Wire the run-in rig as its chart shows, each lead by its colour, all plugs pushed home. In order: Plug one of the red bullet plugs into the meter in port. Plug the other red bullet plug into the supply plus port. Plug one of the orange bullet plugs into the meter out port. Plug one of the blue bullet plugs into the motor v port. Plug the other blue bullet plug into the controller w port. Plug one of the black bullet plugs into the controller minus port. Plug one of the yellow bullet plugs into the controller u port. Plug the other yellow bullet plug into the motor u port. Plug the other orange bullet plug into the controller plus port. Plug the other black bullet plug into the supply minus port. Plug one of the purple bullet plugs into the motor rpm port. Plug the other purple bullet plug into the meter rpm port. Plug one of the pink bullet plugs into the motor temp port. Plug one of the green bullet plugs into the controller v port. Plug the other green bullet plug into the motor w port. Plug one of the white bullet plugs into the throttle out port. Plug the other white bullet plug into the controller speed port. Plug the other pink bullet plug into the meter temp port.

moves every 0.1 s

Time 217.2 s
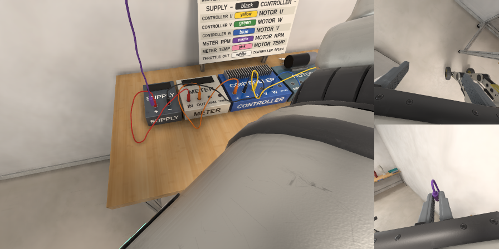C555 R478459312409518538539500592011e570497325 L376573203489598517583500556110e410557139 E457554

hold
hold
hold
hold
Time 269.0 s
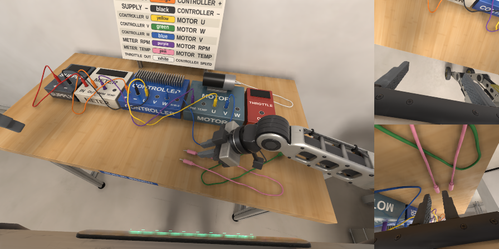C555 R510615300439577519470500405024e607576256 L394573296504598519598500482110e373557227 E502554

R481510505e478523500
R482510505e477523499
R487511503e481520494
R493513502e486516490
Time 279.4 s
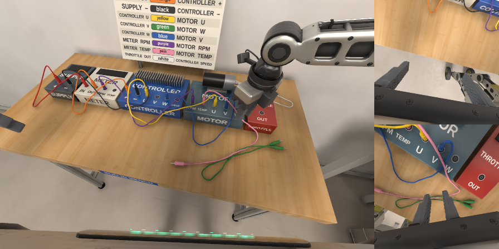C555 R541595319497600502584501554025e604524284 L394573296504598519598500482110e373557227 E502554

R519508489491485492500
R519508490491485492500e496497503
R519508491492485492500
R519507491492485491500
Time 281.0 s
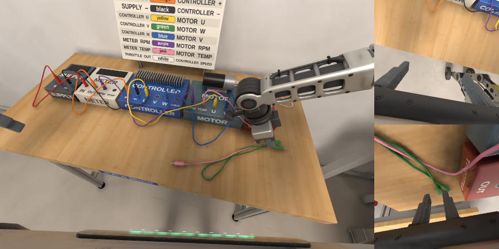C555 R567613308556582488519502598025e592530293 L394573296504598519598500482110e373557227 E502554

R503504499500496497500
hold
hold
hold
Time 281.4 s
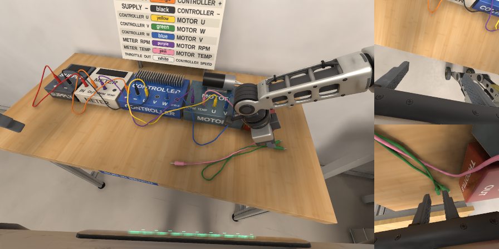C555 R568615308560580491514501599025e591530293 L394573296504598519598500482110e373557227 E502554

R507502499500501499495e502498499
R514504498500501497500e503499498
R518505497500501497500e507500496
R519505497500500497500
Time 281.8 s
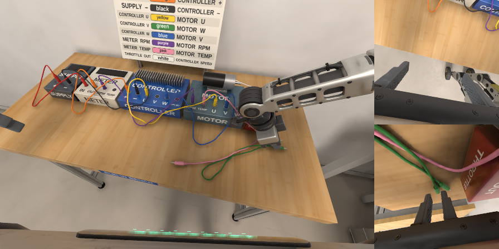C555 R574616307562578490516500599020e593530292 L394573296504598519598500482110e373558227 E502554

R520505497e514505492
R520508497e517511488
R515510498
R509512499
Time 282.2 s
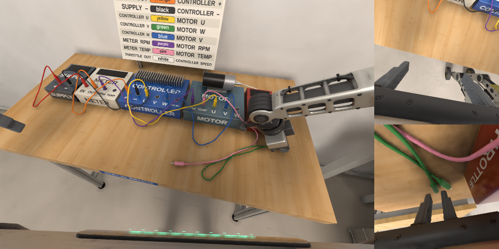C555 R581620305563577490515500599020e598534288 L394573296504598519598500482110e373558227 E502554

R503510499
R500506500e500510499
R496503500e500511499
R494501501e499508500
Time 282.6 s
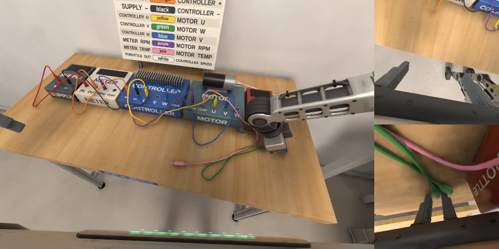C555 R581623305563577490515500599020e599537288 L394573296504598519598500482110e373557227 E502554

R492500502500500500500e495505503
R491500502
R493500501
R495501501
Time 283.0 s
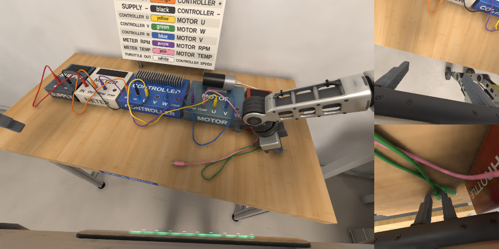C555 R577623306563577490515500599020e597538289 L394573296504598519598500482110e373557227 E502554

R497501501
hold
hold
R499500500500500500480
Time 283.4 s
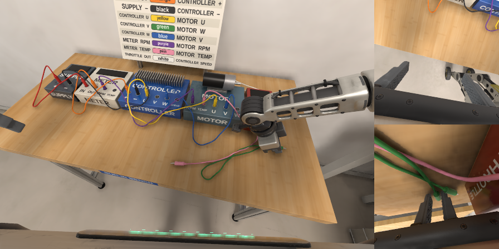C555 R577623306563577490516500599019e596539290 L394573296504598519598500482110e373557227 E502554

hold
R500500501
hold
hold
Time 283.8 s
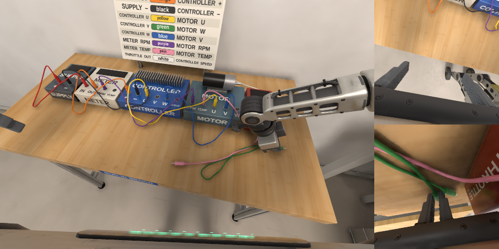C555 R577623307563577490516500599010e596539290 L394573296504598519598500482110e373557227 E502554

hold
hold
R500490500500501501500
R498478500500502503500
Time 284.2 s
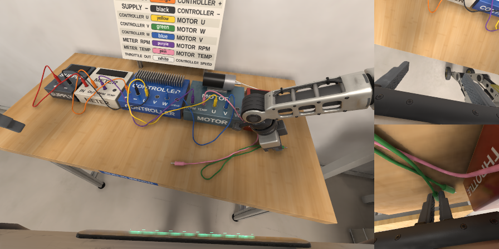C555 R577620306562577489516500599010e597538289 L394573296504598519598500482110e373557227 E502554

R491468502501504506500
R482464505502507509500
R470470509503509512500
R460480511504511514500
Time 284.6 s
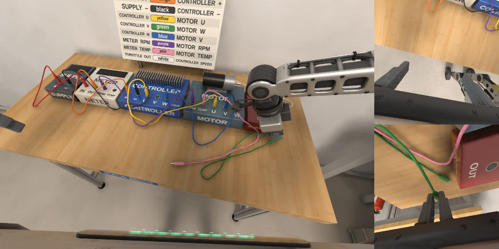C555 R569608309551585487525500597010e600531287 L394573296504598519598500482110e373557227 E502554

R455486513504511515500e491496507
R455488514505511516500e490495507
R455488514506511516500
R455488514507511515500
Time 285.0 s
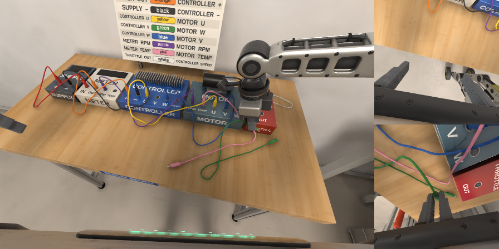C555 R548602315526596488543500590010e596530290 L394574296504598519598500482110e373558227 E502554

R455488515507512514500
R455488516508512514500
R455489516509511514500
R454489516509511514500e487498507
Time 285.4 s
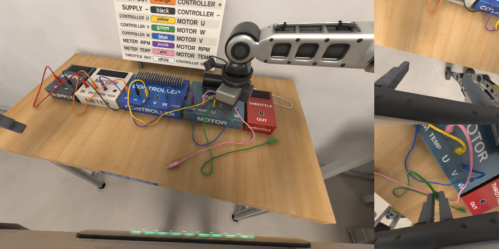C555 R528597322504600497557500582010e591531293 L394574296504598519598500482110e373558227 E502554

R454489516509511513500
R454490517510511513500
R454491517511511513500
R454492518512511512500
